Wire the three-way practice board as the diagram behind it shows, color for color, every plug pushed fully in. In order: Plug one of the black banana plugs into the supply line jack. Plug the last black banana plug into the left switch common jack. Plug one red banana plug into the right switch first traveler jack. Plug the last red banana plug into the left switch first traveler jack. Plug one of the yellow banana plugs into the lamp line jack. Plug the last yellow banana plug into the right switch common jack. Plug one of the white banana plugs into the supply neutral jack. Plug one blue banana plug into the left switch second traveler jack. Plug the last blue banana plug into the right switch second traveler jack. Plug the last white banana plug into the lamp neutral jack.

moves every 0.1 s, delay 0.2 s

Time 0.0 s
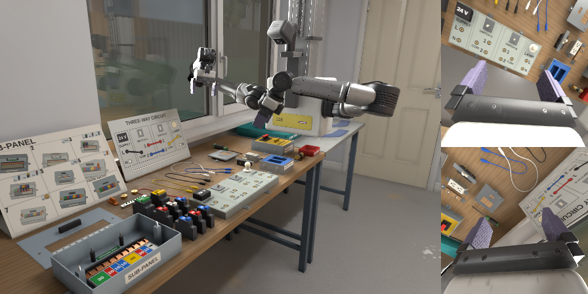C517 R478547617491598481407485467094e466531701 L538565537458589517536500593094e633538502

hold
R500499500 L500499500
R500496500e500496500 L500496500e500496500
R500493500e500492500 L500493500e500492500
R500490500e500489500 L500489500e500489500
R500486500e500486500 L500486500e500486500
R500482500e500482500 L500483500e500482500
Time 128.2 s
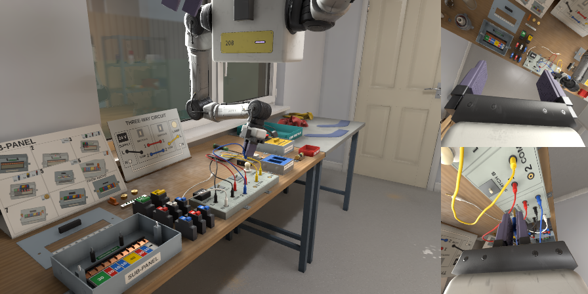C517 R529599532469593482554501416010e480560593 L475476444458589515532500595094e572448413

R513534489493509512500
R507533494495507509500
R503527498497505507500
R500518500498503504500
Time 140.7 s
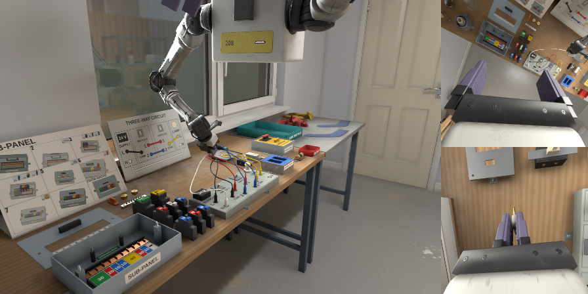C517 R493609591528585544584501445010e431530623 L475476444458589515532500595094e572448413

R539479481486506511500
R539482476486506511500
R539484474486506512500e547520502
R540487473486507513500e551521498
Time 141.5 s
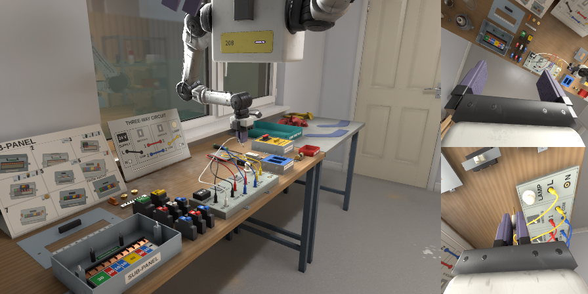C517 R527594573500600501571501429010e470544626 L475476444458589515532500595094e572448413

R537508470488506514500e551512478
R534515471488506514500e547511474
R530523474489506514500e542509472
R523531479490506514500e536507472
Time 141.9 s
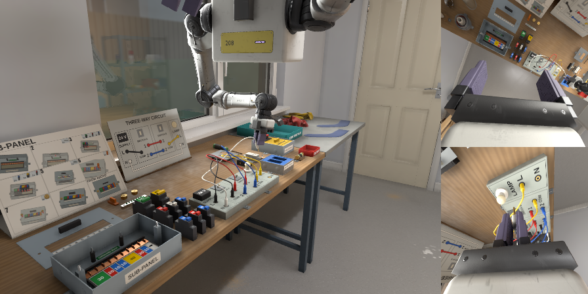C517 R544596560478596483563501423010e492549617 L475476444458589515532500595094e572448413

R517536485490505513500e530505473
R509536492492504511500e521503478
R503531498495503508500e514502483
R499521500497502504500
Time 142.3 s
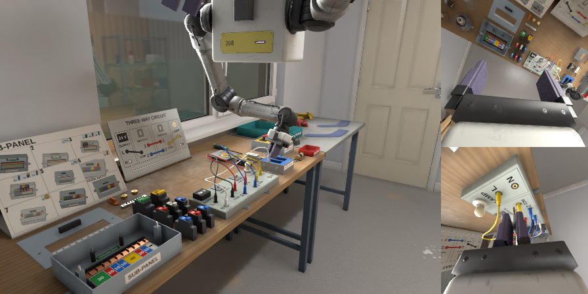C517 R553610551457586472556501417010e506552605 L475476444458589515532500595094e572448413

R499510501
R500504501500500500500
hold
R500500500
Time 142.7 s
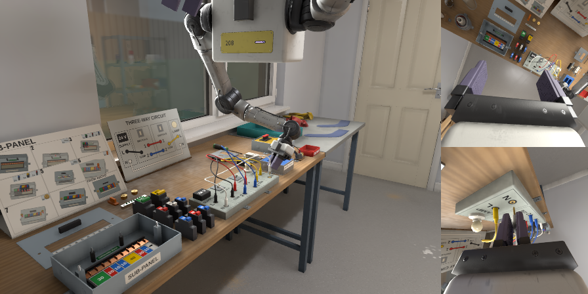C517 R553617551452582469554500416010e508552602 L475476444458589515532500595094e572448413

hold
hold
hold
R500502500501500501500
R500504501
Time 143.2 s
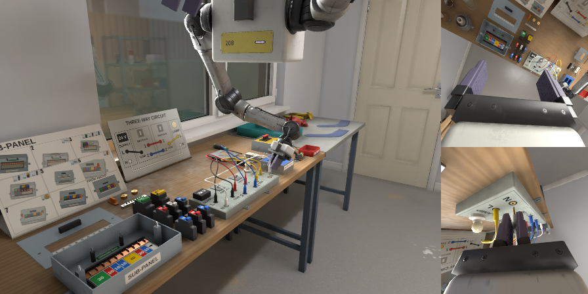C517 R554618551452582469554500416010e508552602 L475476444458589515532500595094e572448413

R500505500
R500507500
R500508500
R500509500
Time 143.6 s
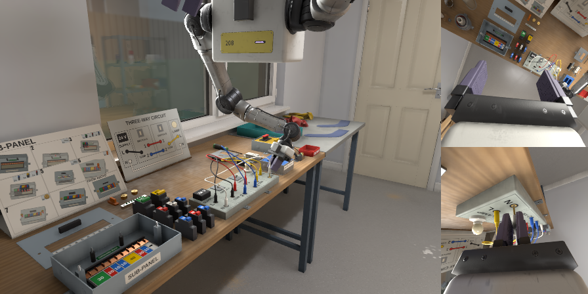C517 R553620552451582470554502416010e509552601 L475476444458589515532500595094e572448413

R499510501501500500500
R499511501
R499511502502500499500
R498512502
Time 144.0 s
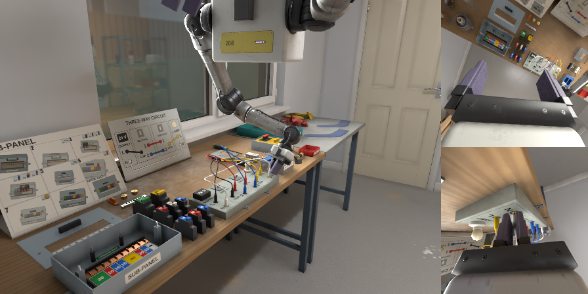C517 R554623552451582470554502416010e510552599 L475476444458589515532500595094e572448413

R498510502
R498510502503499498500
hold
hold
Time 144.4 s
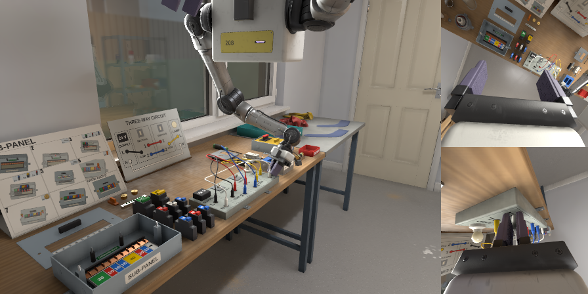C517 R554624552451582470554502416010e511552599 L475476444458589515532500595094e572448413

R498509502502500498500
hold
R499504501501500499500
R500500500501500500510
R500500500500500500509
R500499500500500500500
hold
R500499501500500500512
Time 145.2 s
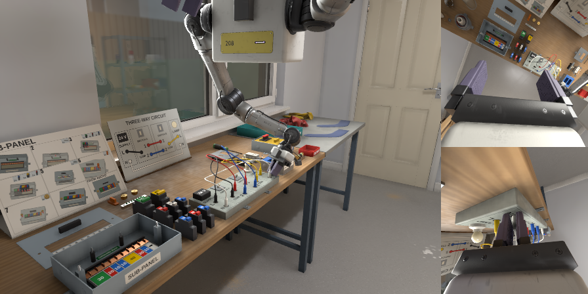C517 R554624552451582470554502416018e510552599 L475476444458589515532500595094e572448414

R502498502
R504495503
R508486504501500499500
R510477506502500497500
